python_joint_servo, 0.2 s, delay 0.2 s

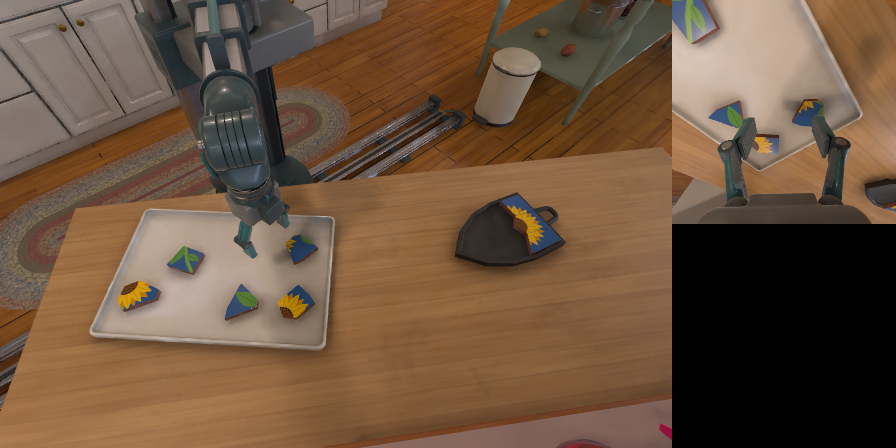R joints 24 94 102 102 0 -93 -36, 656 -269 92, 1 0 -100, -21 98 0, 71. Torso joints 588. Camera 1006 -381 627, -45 35 -82, 62 78 -1
arm.servo_j([0.419, 1.633, 0.102, 0.102, 0.005, -1.628, -0.627])
arm.gripper.move(0.071)
torso.move(0.588)

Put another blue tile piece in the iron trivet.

arm.servo_j([0.619, 1.600, 0.095, 0.095, 0.002, -1.605, -1.069])
